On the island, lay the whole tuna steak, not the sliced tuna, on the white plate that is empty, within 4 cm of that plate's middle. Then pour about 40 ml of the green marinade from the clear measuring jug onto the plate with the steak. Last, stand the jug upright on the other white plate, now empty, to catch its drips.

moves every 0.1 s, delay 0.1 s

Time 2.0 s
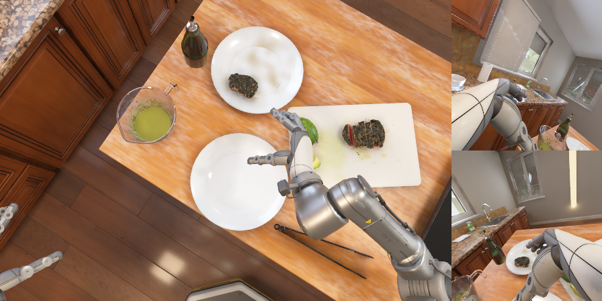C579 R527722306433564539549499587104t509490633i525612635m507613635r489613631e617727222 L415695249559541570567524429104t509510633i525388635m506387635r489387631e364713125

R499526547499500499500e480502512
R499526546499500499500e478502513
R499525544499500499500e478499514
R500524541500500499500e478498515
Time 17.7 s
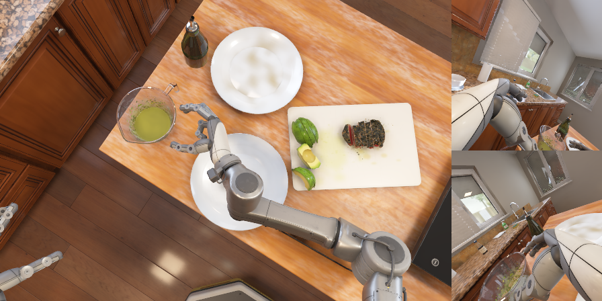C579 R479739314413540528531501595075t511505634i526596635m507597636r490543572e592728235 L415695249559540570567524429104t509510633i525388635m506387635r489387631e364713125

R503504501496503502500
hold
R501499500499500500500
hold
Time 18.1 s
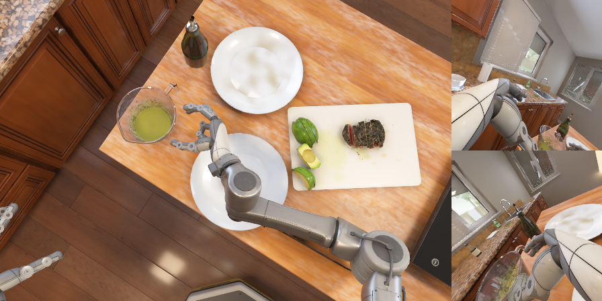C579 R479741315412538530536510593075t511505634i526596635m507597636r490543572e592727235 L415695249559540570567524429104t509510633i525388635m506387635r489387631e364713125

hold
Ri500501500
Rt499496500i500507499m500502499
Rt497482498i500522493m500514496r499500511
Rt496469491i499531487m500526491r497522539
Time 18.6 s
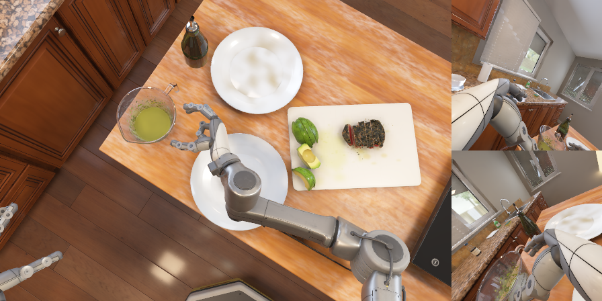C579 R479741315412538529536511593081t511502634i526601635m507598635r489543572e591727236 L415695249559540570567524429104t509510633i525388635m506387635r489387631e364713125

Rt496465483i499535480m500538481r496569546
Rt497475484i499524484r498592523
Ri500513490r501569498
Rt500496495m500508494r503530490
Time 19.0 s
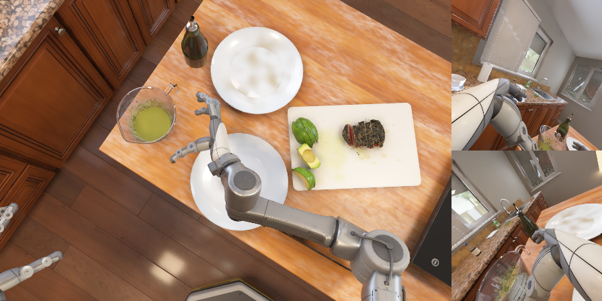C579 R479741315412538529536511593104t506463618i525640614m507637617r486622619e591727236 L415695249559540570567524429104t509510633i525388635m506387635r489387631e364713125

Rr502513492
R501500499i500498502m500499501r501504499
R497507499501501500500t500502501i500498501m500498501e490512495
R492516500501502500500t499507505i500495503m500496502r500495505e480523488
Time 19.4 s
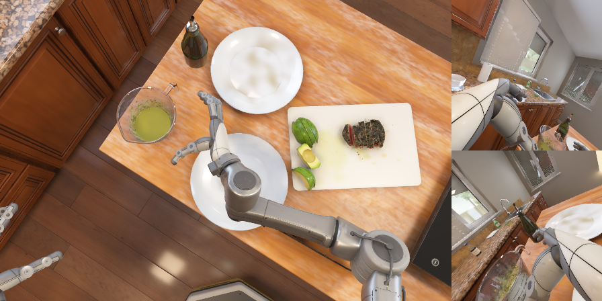C579 R479742315412538529536511593104t506461615i525641613m507641614r488641611e591727236 L415695249559540570567524429104t509510633i525388635m506387635r489387631e364713125

R489521501500503500500t500502501i500497502m500498502r500499501e474528485
R489521501t500504503i500497504m500496505r500497503e472527484
R489518502500502500500t500503504i500498503r500496504
R490512502t500504505i500496504m500495504
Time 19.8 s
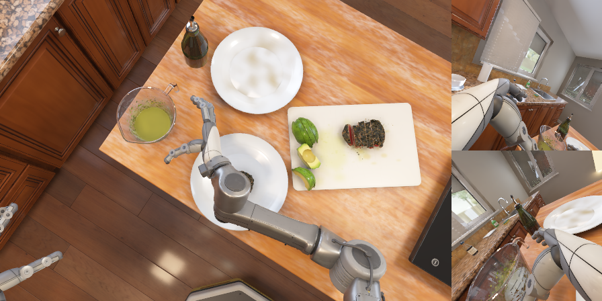C579 R474751316413539532538511592104t506466619i525637617m507637618r488637614e583737230 L415695249559540570567524429104t509510633i525388635m506387635r489387631e364713125

R490509503t500503504i500495505m500494505r500495504
R489506504500501501500t500503503i500495504
R488504504t500505503i500498501m500499500r500498502
R488503504t499514507i500493503m500497501r500499501
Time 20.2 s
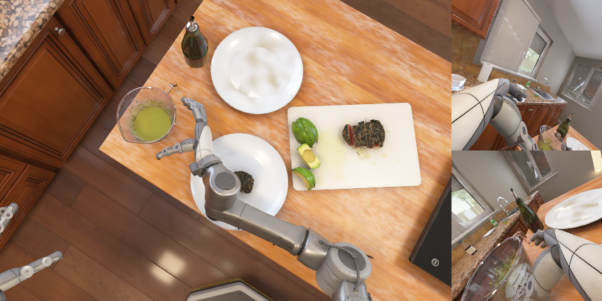C579 R469755318414538533539511591104t506471624i525631622m507631623r489631619e575740228 L415695249559541570567524429104t509510633i525388635m506387635r489387631e364713125

R489503504t499500500i500501500m499500500
R489504504t499503501i500497502m500497502e478505496
R489504504t500497498i500496504m500496505r500495504e477505495
R488504504t500497498i500499501m500499501r500498501e479501498
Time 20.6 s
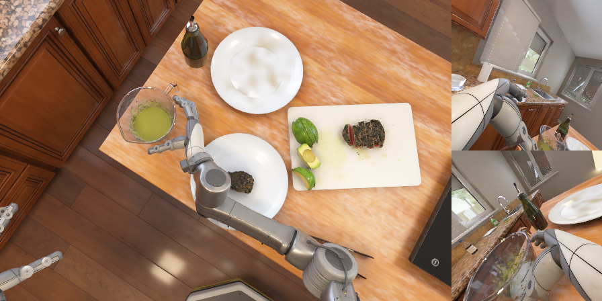C579 R463757320414538533539511591104t507476627i525629624m507629624r489631620e568741227 L415695249559541570567524429104t509510633i525388635m506387635r489387631e364713125

R489502504t499495497i500502499m500502499r500501499
R492503502
R497501501
hold
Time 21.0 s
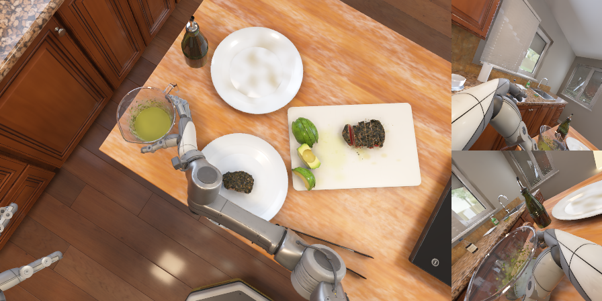C579 R459758321414538533540511591104t507473625i525629624m507630625r488630620e561742227 L415695249559540570567524429104t509510633i525388635m506387635r489387631e364713125

R501498499t500498499
Rt500499500i500499501m500498501r500499501
Rt500501500i500495504m500495504r500495504
Rt500500499i500492506m500492506r500492506
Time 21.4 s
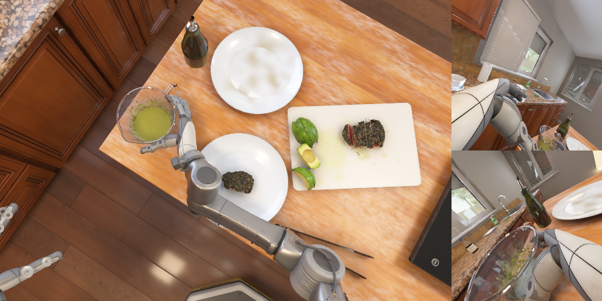C579 R459758321414538533540511591104t507472625i525629624m507629625r489630620e561742227 L415695249559540570567524429104t509510633i525388635m506387635r489387631e364713125

Rt500498499i500489507m500490507r500490507
Ri500489507m500489507r500490507
Ri500489506m500489505r500489505
Ri500499500m500489503r500489503
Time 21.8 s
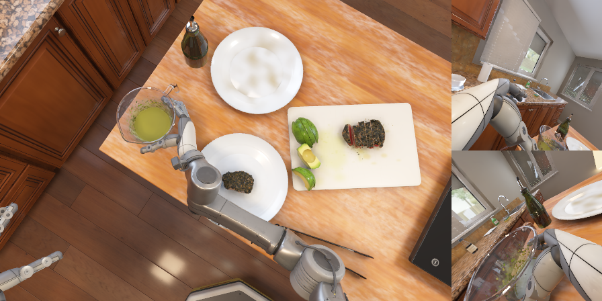C579 R459758321414538533540511591104t506471624i525619632m507616634r489618629e561742227 L415695249559540570567524429104t509510633i525388635m506387635r489387631e364713125

Rm500489501r500489501
Rm500489500r500490500
Rt500506503i500494503m500499500r500499500
Rt499523509i499482505m500495500
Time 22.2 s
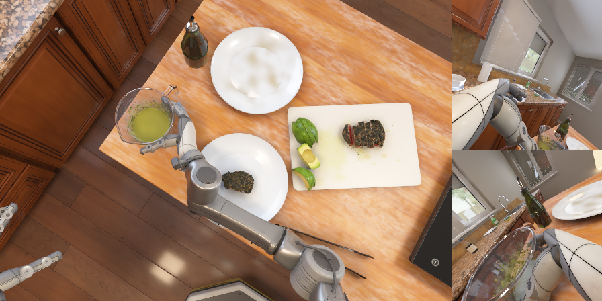C579 R459759321414538533540510591104t506471624i525618632m506608635r489604631e561742227 L415695249559540570567524429104t509510633i525388635m506387635r489387631e364713125

Rt499539511i499473506m500488501
Rt498542509i499472504m500484500
Rt498540507i499471503m500477499
Rt499546503i499465502m500474498r500496500
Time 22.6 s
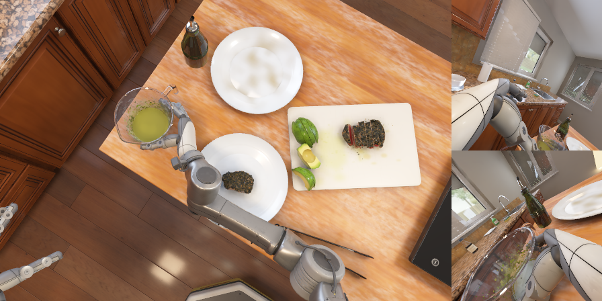C579 R459759321414538533540511591104t508482630i525612635m507608636r489607631e560742227 L415695249559540570567524429104t509510633i525388635m506387635r489387631e364713125

R501499500t499544502i499464502m500473498r500493500
Rt498542501r500492500
Rt498540501i498460503m499469498r500492501
Rt497539500
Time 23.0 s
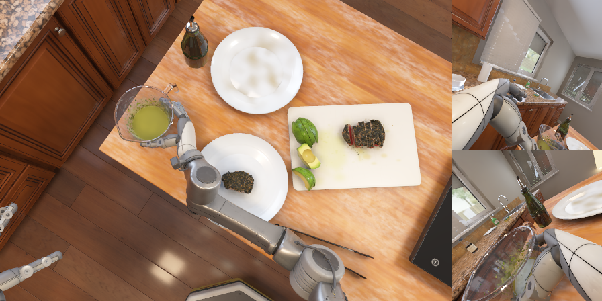C579 R458759321414538533540511591104t509488632i526615633m508612635r489606631e560742227 L415695249559540570567524429104t509510633i525388635m506387635r489387631e364713125

Rt497539500
Rt496539500
R502498499t496538500m499468498r501492501
R502497499t495538500
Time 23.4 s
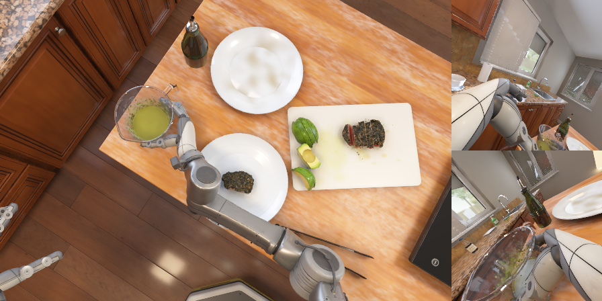C579 R459759321414538533540511591104t509488632i526614633m507611635r489605631e560742227 L415695249559540570567524429104t509510633i525388635m506387635r489387631e364713125

Rt495537500
R502497499t494537500
Rt494537500i498459502
Rt494536500
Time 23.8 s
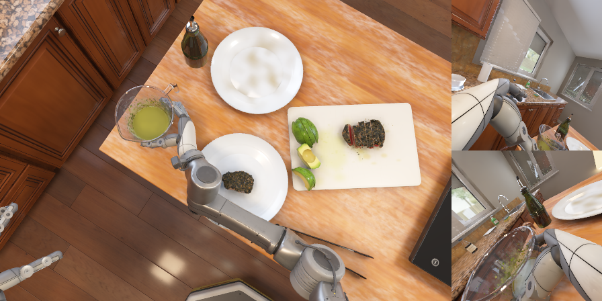C579 R459759322414538533540511591104t509488632i526614633m507611635r489605631e561742227 L415695249559540569567524429104t509510633i525388635m506387635r489387631e364713125

R501495499t493536500i498460503
R501492499t493536500i498462503
R501487498t493536500m499468498
R502481498t493536500i498461503
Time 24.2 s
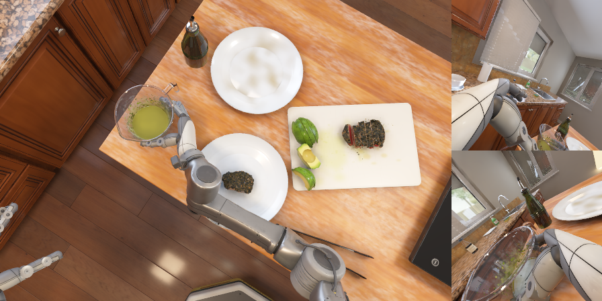C579 R459757322414538533540511591104t509488632i526614633m507611635r489605631e561741227 L415695249559540570567524429104t509510633i525388635m506387635r489387631e364713125

R502474499t493536500m499467498e504490510
R503468499t493536500e506487513
R510468498t493536500i498459502e511489511
R523472496501502500500t493536500e520493506
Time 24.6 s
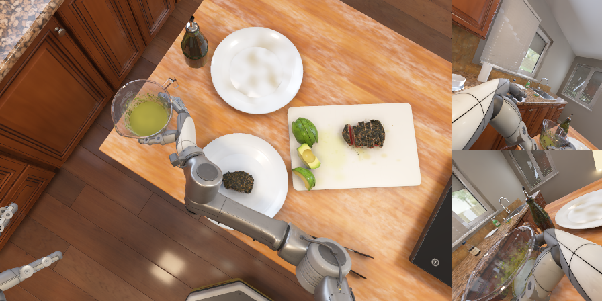C579 R459747321414538533540511591104t509488632i525614633m507611635r489605631e563738230 L415695249559540569567524429104t509510633i525388635m506387635r489387631e364713125

R536479495501503500500t493536500r501492501e530498501
R546487494500503500500t493536500i498461503e536502496
R550493493500503500500t493536500e539504492
R551495493500504501500t493536500e539503489
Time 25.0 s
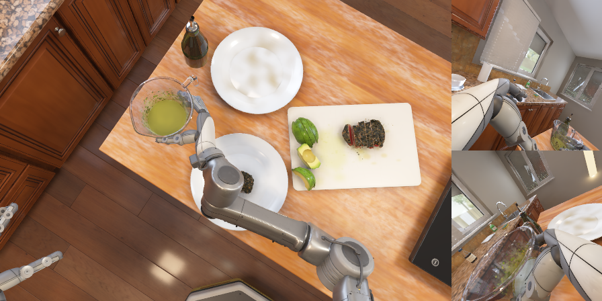C579 R475740320415539537544511589104t509488632i525614633m507611635r489605631e576737231 L415695249560540569567524429104t509510633i525388635m506387635r489387631e364713125

R551496493501504501500t493536500e539502488
R551495493501504500500t493536499i498459502e539500487
R550496490502503499500t493537499e538500485
R549496486503503498500t493537499e538500481
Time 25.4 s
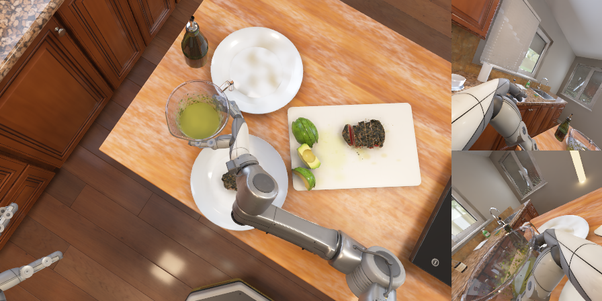C579 R496739317418539542549510587104t509488632i525614633m507611635r489605631e593738226 L415695249559540569567524429104t509510633i525388635m506387635r489387631e364713125

R548498481505503496500t493537500i499460503e538500478
R547498478506503495500t493537500e538500476
R547498477506502494500t493537500e537499474
R546498478506502494500t493537500e536498472
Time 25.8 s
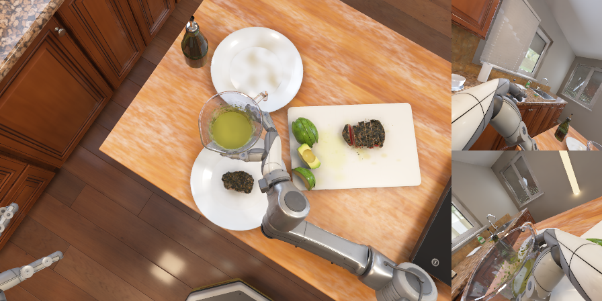C579 R516738310422541548553501585104t509488632i526614633m507611635r489605631e610738217 L415695249559540569567524429104t509510633i525388635m506387635r489387631e364713125

R546499477507503494500t493537500i498459503e535496470
R546499477507503493500t493537500r501493501e534495469
R539499480508502492500t493537500e528495472
R524499487511501490500t493537500m499468499e515498481
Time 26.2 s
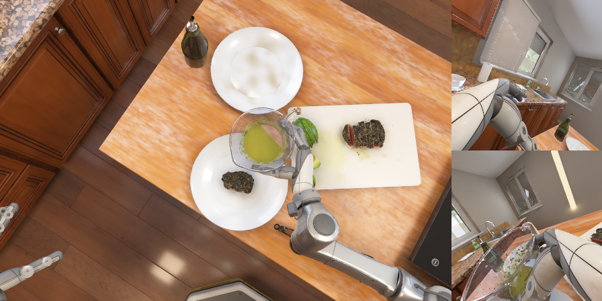C579 R535738301428544555555488582104t509488632i526614633m507611635r489605631e625736205 L415695249559540569567524429104t509510633i525388635m506387635r489387631e364713125

R511499493512500488500t493537500
R503499497511500488500t494537500i498460503r501493501
R500499498510500490500t494537500
R500499497509500491500t494537500i498459502
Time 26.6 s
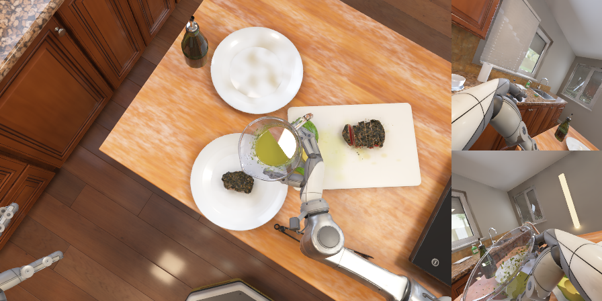C579 R539738300436546562552466578104t509488632i526613633m508610636r489605631e629736199 L415695249559541569567524429104t509510633i525388635m506387635r489387631e364713125

R501498497508500492500t494537500
R500498498507500493500t494537500e499501502
R500498498506500494500t494538500
R500498499505500494500t494537500i498460502
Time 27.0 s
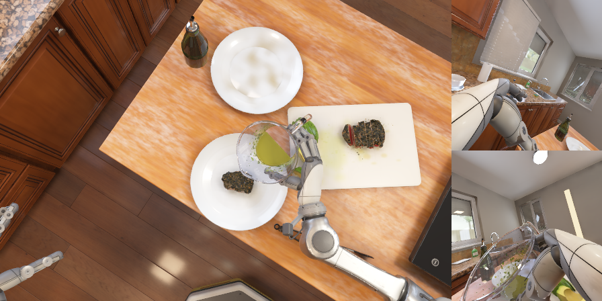C579 R539738299441546567547453574104t509488632i526613633m508610636r490605631e629738198 L415695249559541569567524429104t509510633i525388635m506387635r489387631e364713125

R501498499504500495500t494538500
R501498498504500497500t494537500
Rt494538500i498460502
Rt494538500m498469498
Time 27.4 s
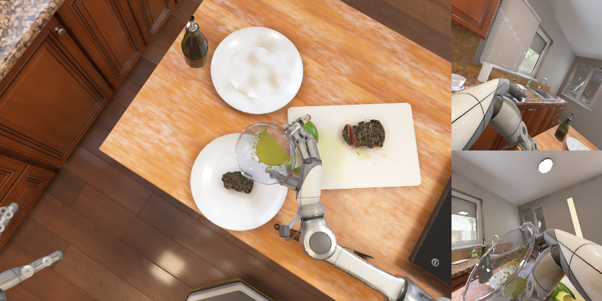C579 R539738299445545570544444571104t509488632i526613633m508610636r490604632e628738198 L415695249559541569567524429104t509510633i525388635m506387635r489387631e364713125

R500497499501500500500t494538500
Rt494538500
Rt494538500
R501497498502500499500t494538500
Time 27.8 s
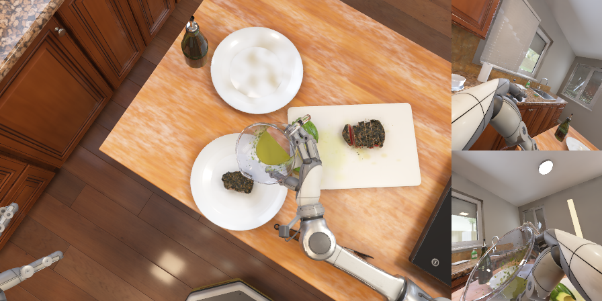C579 R539738299445545570543443570104t508488632i526613633m508610636r490605632e628738198 L415695249559541569567524429104t509510633i525388635m506387635r489387631e364713125

R501496498505500495500t494538500
R500495499508500491500t494538500i498459502
R500494499510500489500t494538500e501495505
R500494499510500489500t494538500
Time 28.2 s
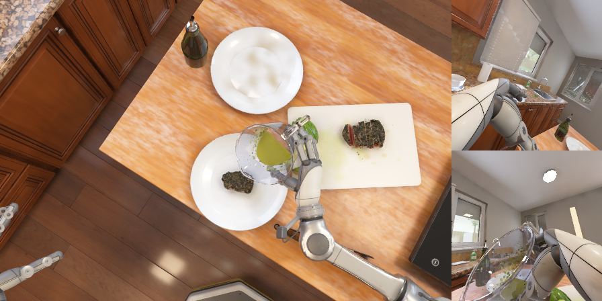C579 R539737300449544574538434565104t509488632i526613634m508610636r490604632e628738198 L415695249559541570567524429104t509510633i525388635m506387635r489387631e364713125

R501494499509500490500t494538500
R500494499508499492500t494538500
R500495499507499493500t494538500
R500497498506500494500t494538500
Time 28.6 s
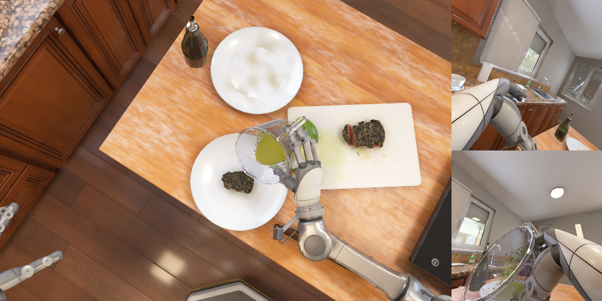C579 R539736300455541579527422556104t509488632i526613634m508610636r490604632e629736199 L415695249559541570567524429104t509510633i525388635m506387635r489387631e364713125

R500497498506500495500t494538500
R500498498506500495500t494538500
R500498498505500494500t494538500
R500498498505500495500t494538500
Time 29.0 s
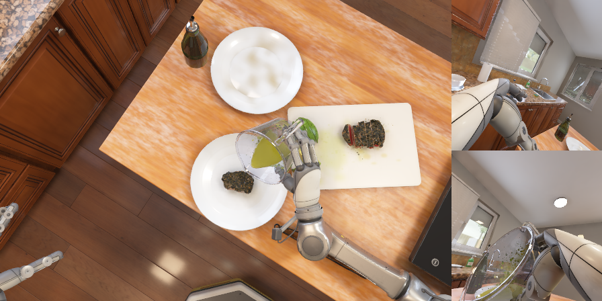C579 R539735300458538583520415549104t509488632i526613634m508610636r490604632e629736200 L415695249559541569567524429104t509510633i525388635m506387635r489387631e364713125

R500498499505500496500t494538500
R500498499503500497500t494538500
R501498498t494538500
R501498498t494537500
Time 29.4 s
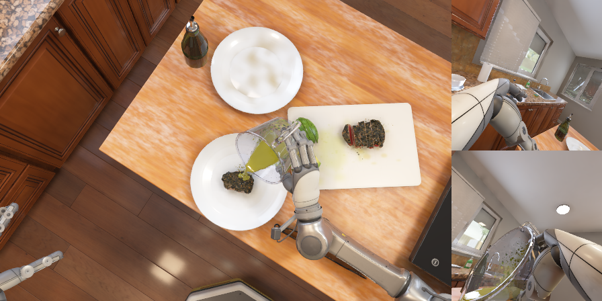C579 R539735300461536585515412544104t509488632i526612634m508610636r490604632e629736200 L415695249559541569567524429104t509510633i525388635m506387635r489387631e364713125

Rt494538500
Rt494538500
R500498498501500500500t494538500
Rt494538500
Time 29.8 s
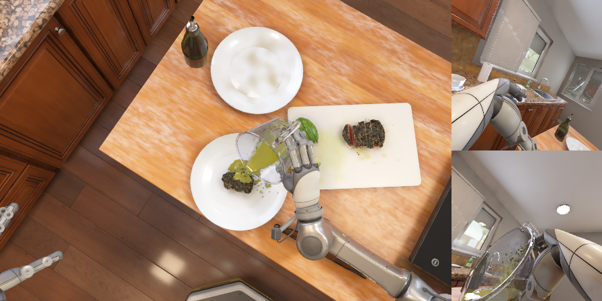C579 R539735300461536585515412544104t509488632i526612634m508610636r490604632e629736200 L415695249559541569567524429104t509510633i525388635m506387635r489387631e364713125

Rt494538500
R501498499t494538500
Rt494538500
Rt494538500
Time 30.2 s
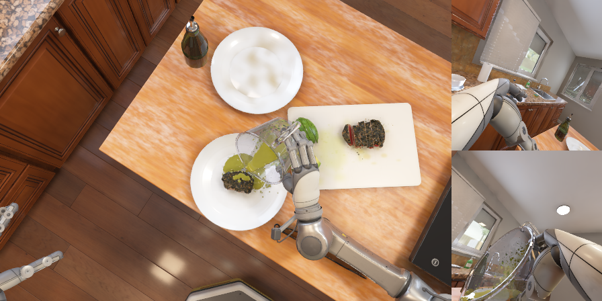C579 R539735300461535585515411544104t509488632i526613633m508610636r490604632e629736200 L415695249559541570567524429104t509510633i525388635m506387635r489387631e364713125

Rt494538500
Rt494538500
Rt494538500
Rt494538500
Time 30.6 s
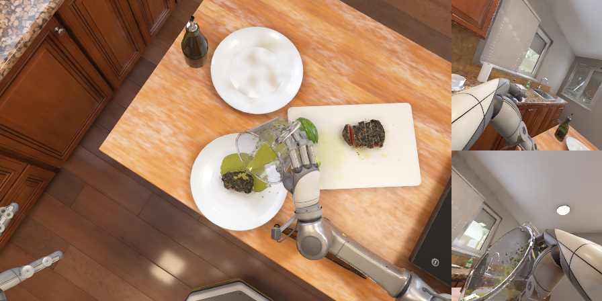C579 R539735300461535585515411544104t509488632i526613633m508610636r490604632e629736200 L415695249559541569567524429104t509510633i525388635m506387635r489387631e364713125

Rt494538500
Rt494537500
Rt494537500i497459502m499470498
Rt494537500
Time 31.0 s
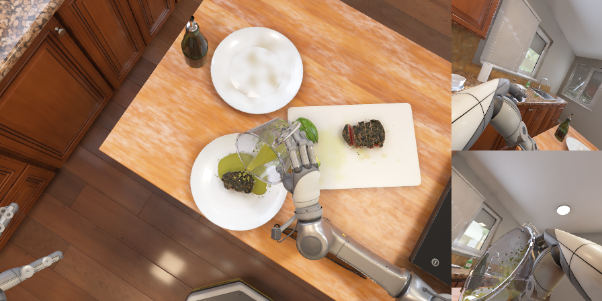C579 R539735300461535585515411544104t509488632i526612634m508609636r490604632e629736200 L415695249559541569567524429104t509510633i525388635m506387635r489387631e364713125

Rt494537500
Rt494538500
Rt494537500
R501498498498500502500t494537500e500498503
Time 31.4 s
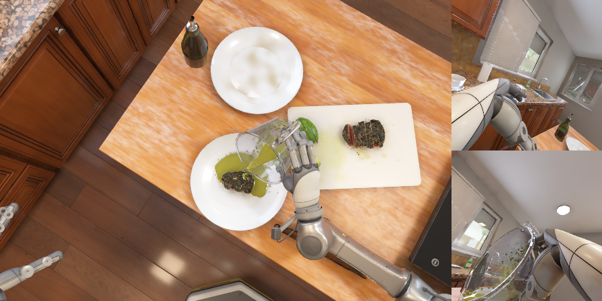C579 R539735300461535585515411544104t509488632i526613634m508610636r490604632e629736200 L415695249559541569567524429104t509510633i525388635m506387635r489387631e364713125

R501497499495500506500t495538500
R501497499492500509500t495538500i498459502
R501497499490500511500t495538500
R501497498490500512500t495537500
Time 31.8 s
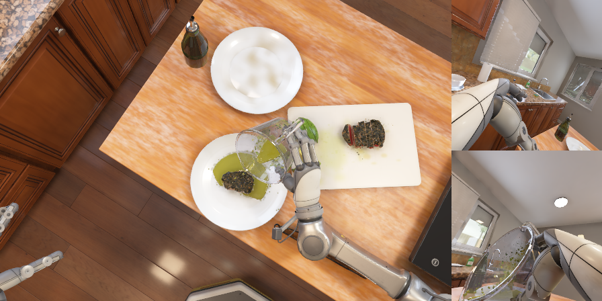C579 R540735300457539581522417552104t509488632i526613633m508610636r490604632e629736200 L415695249559541569567524429104t509510633i525388635m506387635r489387631e364713125

R502497499491500512500t495538500
R501497499491500511500t495537500e499501501
R501498499492500509500t495537500
R501498499493500508500t495537500
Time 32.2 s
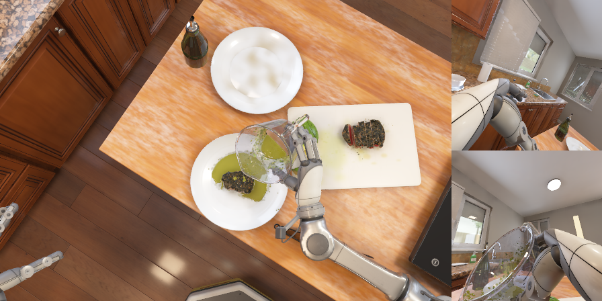C579 R539735300450543575535431563104t509488632i526613633m508610636r490604632e629737199 L415695249559541569567524429104t509510633i525388635m506387635r489387631e364713125

R501498499495501507500t495537500
R501497498496501506500t495537500m498470498
R501497499496500505500t495537500
Rt495537500
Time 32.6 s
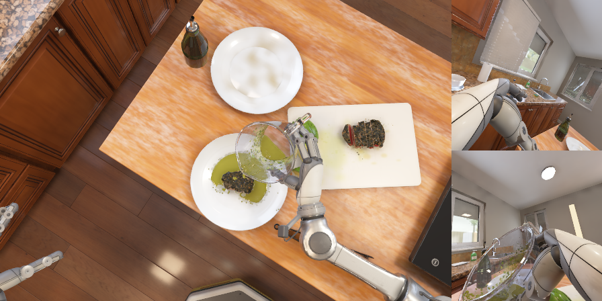C579 R539735300446544572541440568104t509488632i526612634m508610636r490604632e628738199 L415695249559541569567524429104t509510633i525388635m506387635r489387631e364713125

R501498499499500501500t495537500
R501498498t495537500
Rt495537500
Rt495537500
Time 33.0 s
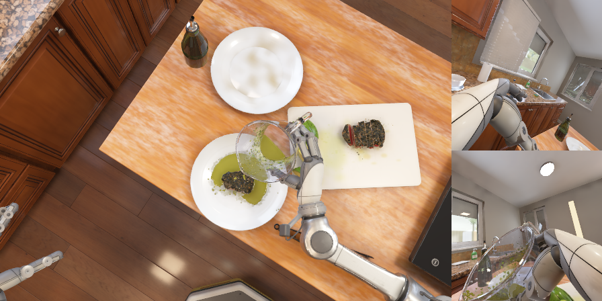C579 R539735300445545571542442570104t509488632i526613633m508610636r490604632e628737199 L415695249559541569567524429104t509510633i525388635m506387635r489387631e364713125

Rt495537500
Rt495537500
R500498498t495537500
Rt495537500
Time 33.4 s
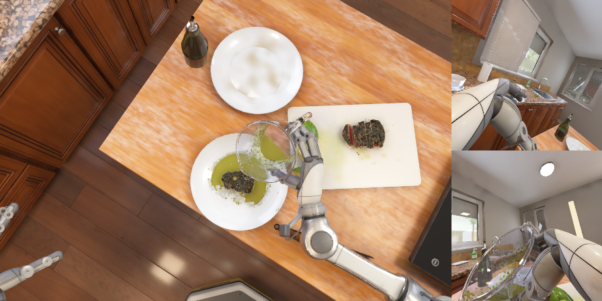C579 R539735300446545571542442570104t509488632i526613633m508610636r490604632e629737199 L415695249559541569567524429104t509510633i525388635m506387635r489387631e364713125

Rt495537500
Rt495537500
Rt495537500
Rt495537500
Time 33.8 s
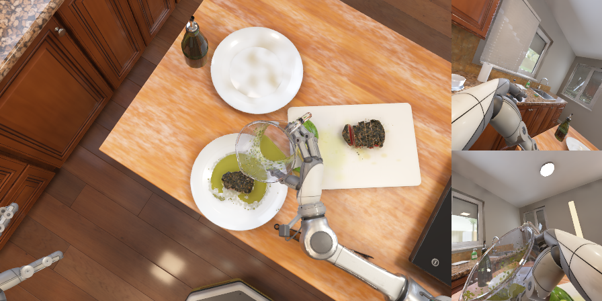C579 R539735300446545571542442570104t509488632i526613633m508610636r490604632e628737199 L415695249559541569567524429104t509510633i525388635m506387635r489387631e364713125

Rt495537500
Rt495537500
Rt495537500
Rt495537500
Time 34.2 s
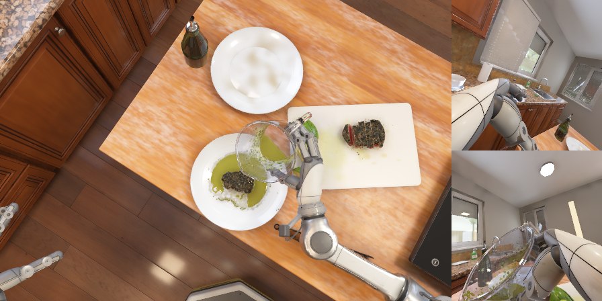C579 R539735300446545571542442570104t509488632i526613633m508610636r490604632e628737199 L415695249559541569567524429104t509510633i525388635m506387635r489387631e364713125

Rt495537500
Rt495537500
Rt495537500
Rt495537500
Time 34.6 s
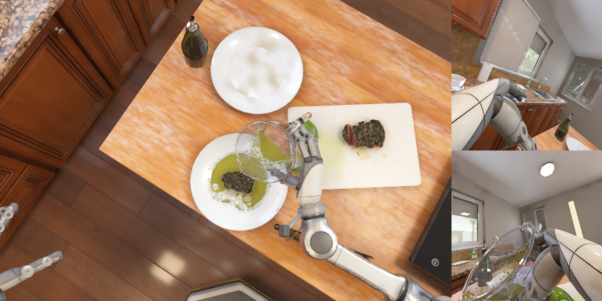C579 R539735300446545571542442570104t509488632i526613633m508610636r490604632e628737199 L415695249559541569567524429104t509510633i525388635m506387635r489387631e364713125

Rt495537500
Rt495537500
Rt495537500
Rt495537500
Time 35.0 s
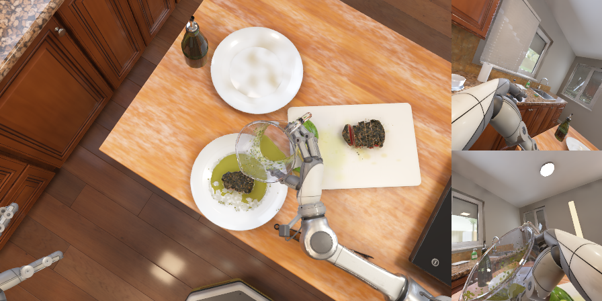C579 R539735300446545571542442570104t509488632i526613633m508610636r490604632e628737199 L415695249559541569567524429104t509510633i525388635m506387635r489387631e364713125

Rt495537500
Rt495537500
Rt495537500
Rt495537500
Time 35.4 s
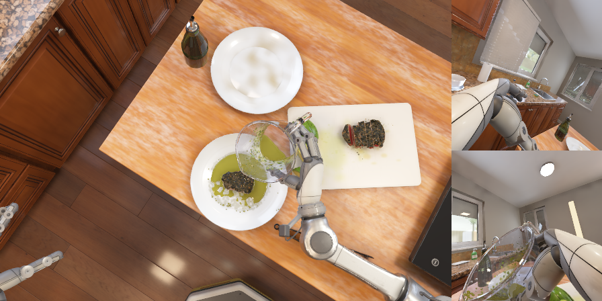C579 R539735300446545571542442570104t509488632i526613633m508610636r490604632e628737199 L415695249559541569567524429104t509510633i525388635m506387635r489387631e364713125

Rt495537500
Rt495537500
Rt495537500
Rt495537500r500495501
